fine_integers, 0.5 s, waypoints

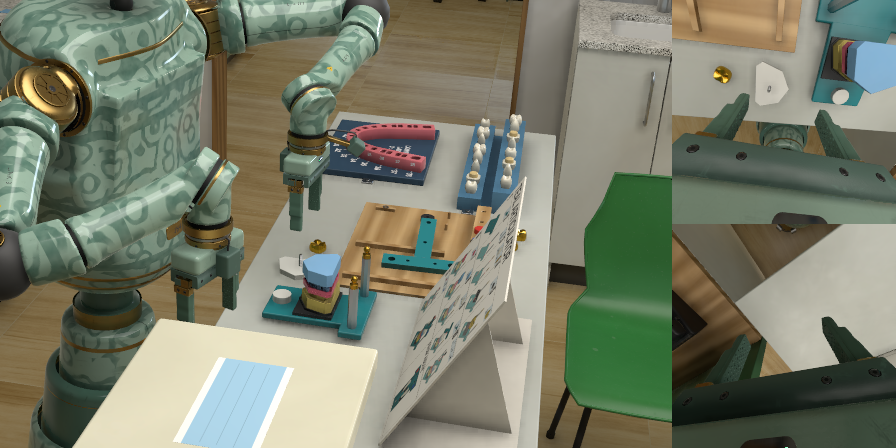R 382 -298 150, 1 0 -100, 13 99 0, 90. L 345 115 129, 1 -1 -100, 9 -100 1, 83. Base. Camera 1062 -1510 974, -34 83 -44, 92 40 4
38191,-29833,15008,2003,31282,-34,9021,34458,11485,12946,31266,1336,159,8289,0,0,0

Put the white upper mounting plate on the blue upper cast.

38222,-29873,14991,2003,31250,-42,9021,32956,13212,5300,31225,2732,36,8289,1,-9,0
